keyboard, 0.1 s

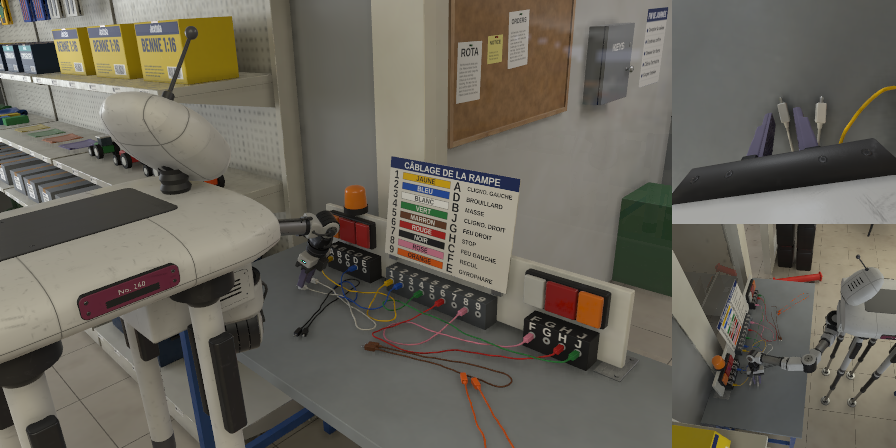R -146 770 1573, -37 90 22, 53 2 85, 27. Base. Camera 800, -2 35 94, 100 6 0

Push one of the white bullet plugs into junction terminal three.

> f4
